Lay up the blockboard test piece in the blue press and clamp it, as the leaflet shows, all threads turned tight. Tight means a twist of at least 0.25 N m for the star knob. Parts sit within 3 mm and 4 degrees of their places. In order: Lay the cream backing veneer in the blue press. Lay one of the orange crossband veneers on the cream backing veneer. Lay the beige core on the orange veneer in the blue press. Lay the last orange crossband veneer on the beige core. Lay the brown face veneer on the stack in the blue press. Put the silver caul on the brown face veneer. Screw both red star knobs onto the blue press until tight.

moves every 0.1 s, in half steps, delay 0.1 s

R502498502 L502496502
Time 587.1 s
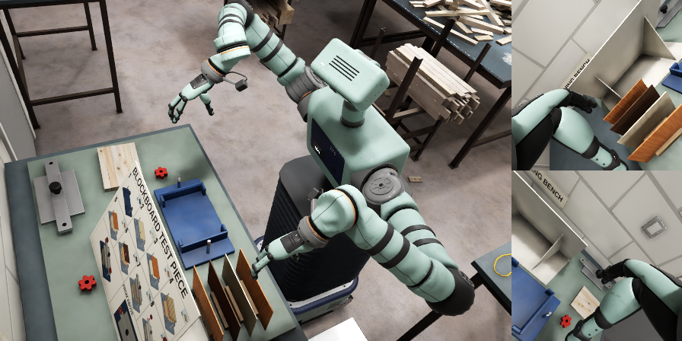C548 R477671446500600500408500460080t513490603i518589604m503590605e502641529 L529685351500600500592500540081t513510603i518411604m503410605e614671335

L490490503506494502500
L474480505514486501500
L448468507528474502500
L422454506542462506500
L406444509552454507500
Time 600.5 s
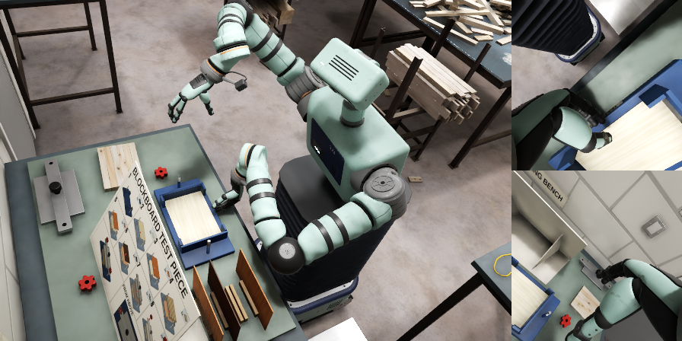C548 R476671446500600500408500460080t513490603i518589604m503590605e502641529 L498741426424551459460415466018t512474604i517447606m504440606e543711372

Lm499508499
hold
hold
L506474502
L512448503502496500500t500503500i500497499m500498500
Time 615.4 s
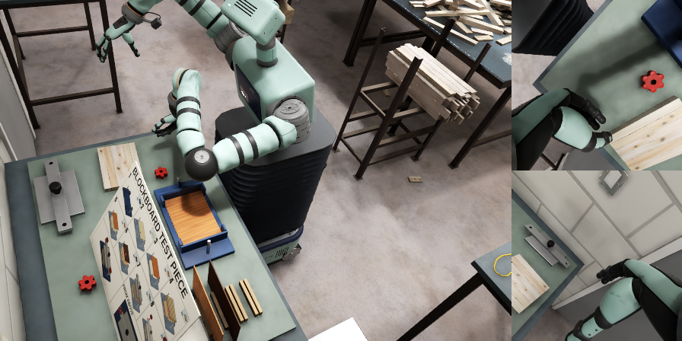C548 R419671503500600500410500457080t513490603i518589604m503590605e440641586 L445726486424552461462415463014t513474604i518448605m504447606e486698429

hold
hold
hold
hold
hold
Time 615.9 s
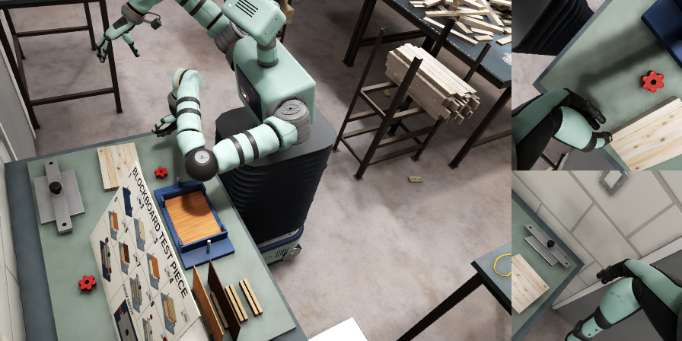C548 R418671503500600500410500457080t513490603i518589604m503590605e440641587 L445727486424552461461415463014t513474604i518448605m504447606e486699429

hold
hold
R502498498500500498500
R508504492496500494500
R517512479487502485500e492510494
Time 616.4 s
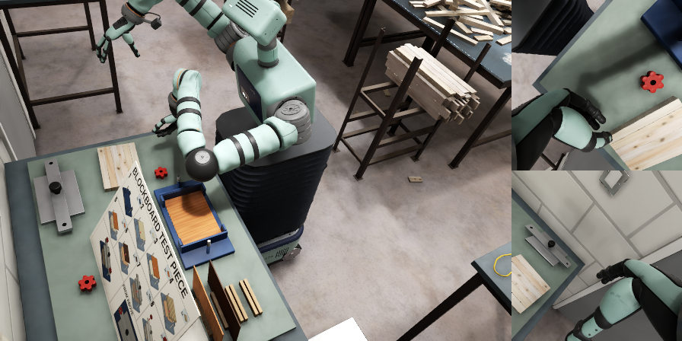C548 R419671502502600500410501457080t513490603i518589604m503590605e440641587 L445727486424552461461415463014t513474604i518448605m504447606e486699429

R526520467480504473500e489512491
R538526454474506461500e485518489
R547526441465510448500e481524485
R556522431458516432500e477532485
R562512425455524416500e473540483
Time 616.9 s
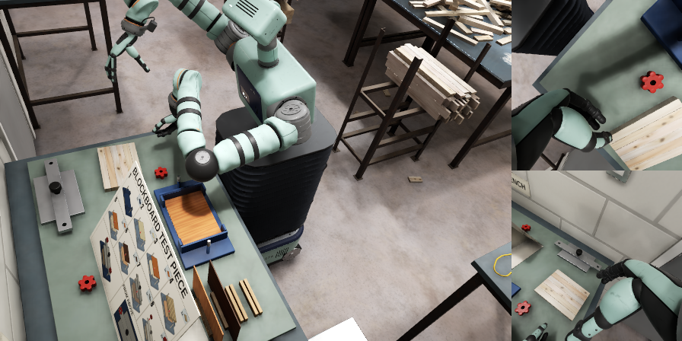C548 R429678489536590474412524460080t513490603i518589604m503590605e437645584 L445727486424552461462415463014t513474604i518448605m504447606e486699429

R558496423455534402500e473544483
R548476421454542388500e473548483
R526460422457552374500e473552483
R496450428462558362500e473558483
R459454438470564351500e473566485
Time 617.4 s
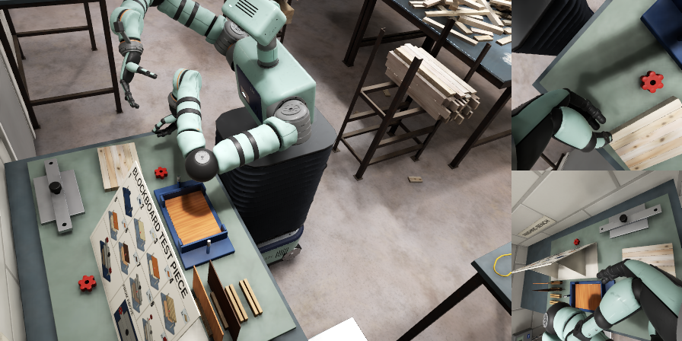C548 R441670466568506427456583466080t513490603i518589604m503590605e431655580 L445727486424552461462415463014t513474604i518448605m504447606e486699429

R419468450475566343500e475570489
R390492466479566341500e479568491
R373524483483566343500
R368560499488564346500
R377588513490562354500
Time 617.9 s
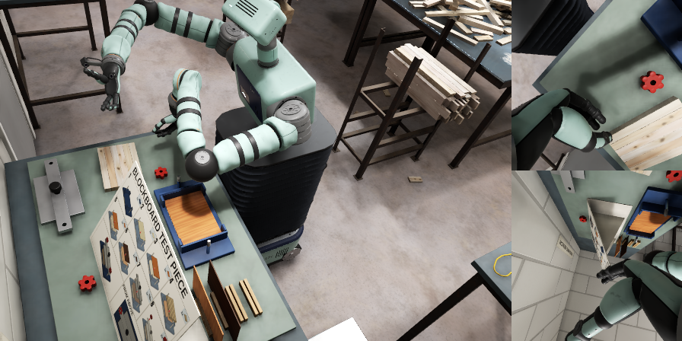C548 R410668455467454418555561443080t513490603i518589604m503590605e425672577 L445727486424552461461415463014t513474604i518448605m504447606e486699429

R395610524493558366500
R418618531494556382500
R442618533496550398500
R462606534497542414500
R478586529500536432500
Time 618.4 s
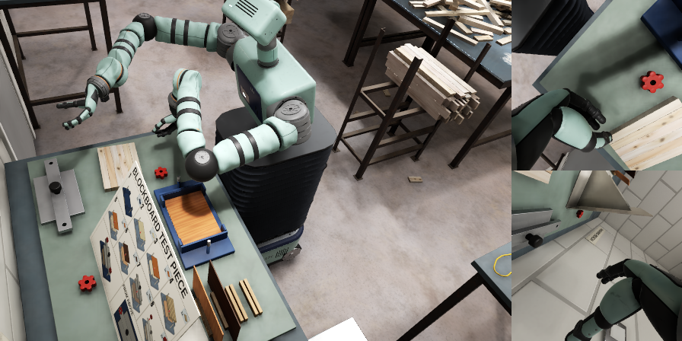C548 R386698463415519450550494413080t513490603i518589604m503590605e423687577 L445727486424552461461415463014t513474604i518448605m504447606e486699429

R491564523501526452500
R499538514500516472500
R502512506501508488500
R502500502
hold
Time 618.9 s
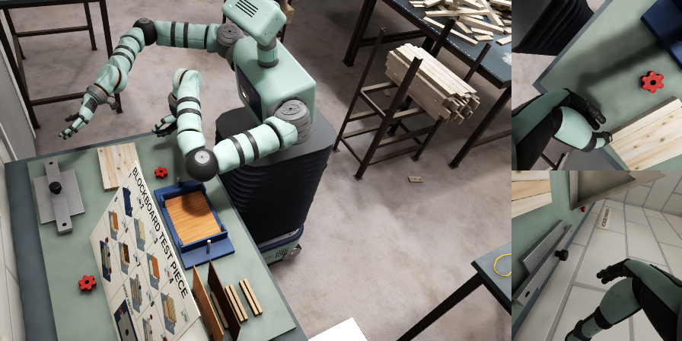C548 R382714469421553468524478405080t513490603i518589604m503590605e423691577 L445727486424552461462415463014t513474604i518448605m504447606e486698429

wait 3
R506494500
hold
R504494500
hold
hold
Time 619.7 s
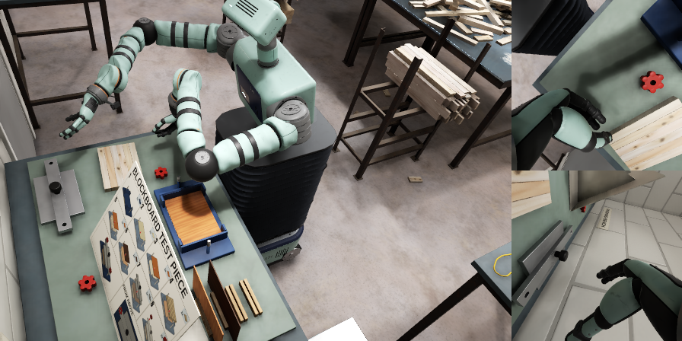C548 R383714469421553468524478405080t513490603i518589604m503590605e423691577 L445727486424552461462415463014t513474604i518448605m504447606e486699429

hold
R517502513502498498500 L502496496504486502500t500506500i500494500m500494500
R534508528506496494500 L501494490510470503500t500511500i500489500m500489500
R553516547509494489500 L501490478518452505500t500516500i500484500m500485500
R570522562511490485500 L500486464524436507500t500518500i500482500m500484500e515486475
R580526572515488483500 L499482442529424508500t500519500i500482500m500482500e526486463
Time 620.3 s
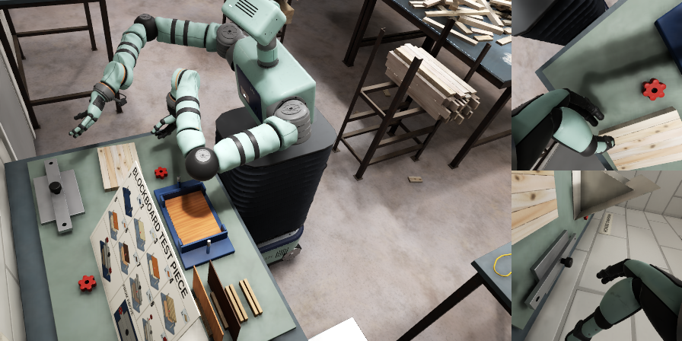C548 R387716473423556468525480405080t513490603i518589604m503590605e424689583 L445726484430553453470417453027t513480605i518441605m504440606e487695428

R584530574517488481500 L494478422531418510500t500517500i500482499m500481499e537482450
R590534569519488479500 L487476411531416510500t500517499i500485499m500483500e543482448
R591538555521488477500t500502501i500498501m500497500 L481476409531416508500e542484456
R589542509523486475500t500508501i500492501m500492500 L470476422531418508500i500495499e530486470
R584546461525484473500t500511501i500489501m500488500 L459480438531418510500e513488487
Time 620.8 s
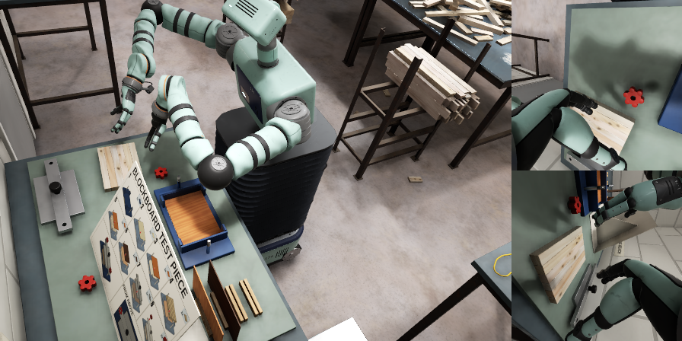C548 R413726493439574471533490406080t513490603i518589604m503589605e428683599 L443721462477568431530437428081t513508604i518412605m503412606e496690415

R577548438523484473500t500512500i500488500m500488500 L446486459531416510500e492490506
R567542436521486477500t500512500i500489500m500488500 L435492480531416510500
R550530453515488483500t500503500i500499500m500499500 L426500506529418510500
R535516472509492487500t500515500i500490500m500494500 L425508524529418510500
R519504489t500505500i500496500 L428522536531418512500
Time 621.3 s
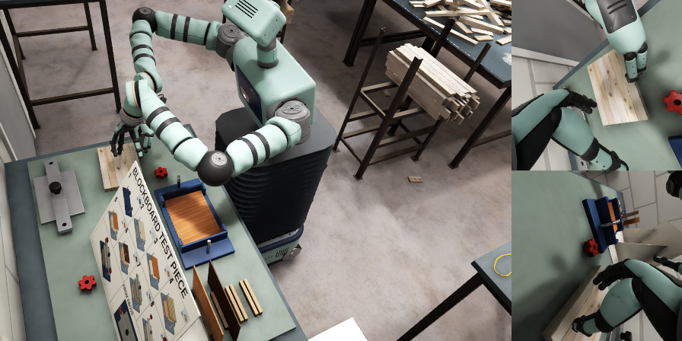C548 R432739480461590480545500410055t513505604i518573606m504574605e423682579 L428720453520586454583460461081t513510603i518411604m503411606e494686418

L436536540529418512500
Rt500506499i500496499m500497499 L452548533527424511500
R502498500t500498500i500500499m500499500 L467554522525432511500
Rt500498500i500501500m500499500 L483548513521448509500
L493532510512468505500
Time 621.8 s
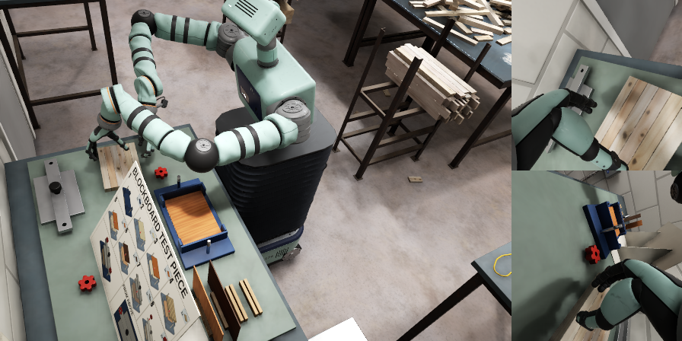C548 R434740478464591481546500411041t513514604i518566605m504569605e423683576 L412731462530595500593470522081t513510603i518411604m503411606e485689429

L500514506506484502500
hold
hold
L502498500
hold
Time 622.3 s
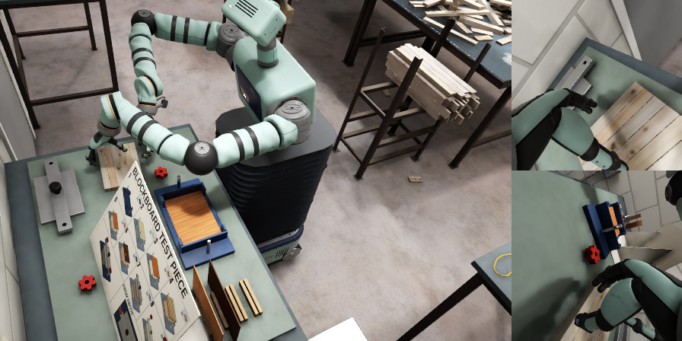C548 R434740478464591481546500411046t513510604i518569605m504569605e423683576 L411735464528595511589470534081t513510603i518411604m503411606e485692430

hold
R502512500 L504510502
R502528500 L504526502
R500534500 L504534502
R500532498 L506532502500500502500
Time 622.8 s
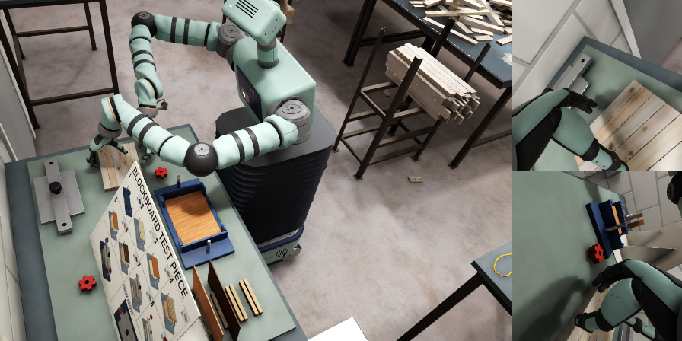C548 R434743478464591481546500411046t513510604i518569605m504569605e423685576 L411739464528596510589470534081t513510603i518411604m503411606e485694430

R496520496 L510518503
R492508496 L514506503
R490502497 L514500505
R490502497i500499500 L512500503
R490502497 L508500502m500501500
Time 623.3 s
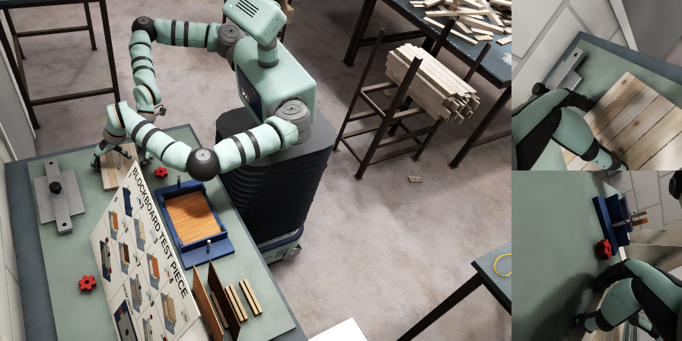C548 R433748477464591480546499411046t513510604i517569605m504569605e423689575 L413744465527596510590471534081t513510603i518410604m503409605e487697428

L506498502i499504501m500503500
R494496498t498500500 L504494502i499505502m500504500
R494488500m498500501 L504486502i499506503m500506501
R494474500m498500501 L504472502i499507503m500507501
R498460500t498499500 L506460504i499508503
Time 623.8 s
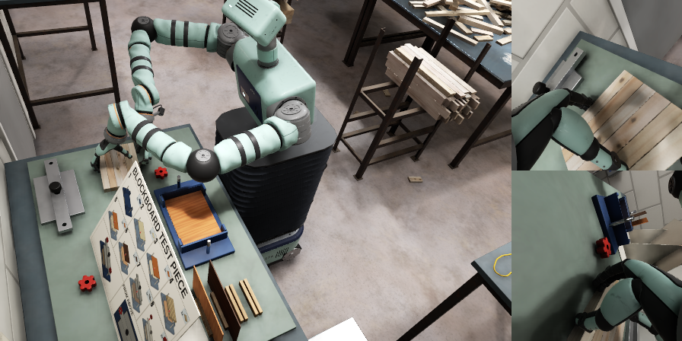C548 R432748477464591481546499411046t514511604i517569605m505569605e423688575 L414743464527596510590471534081t513510603i518406602m503406604e487696427

R500454500m497499500 L508456506i500509503m500508501
R500458500 L506460504i500510504m500509502
R498474498 L506476504i500511504m500510502
Rm497499500
R494494498t497499500m496499500 Li500511504m501510502
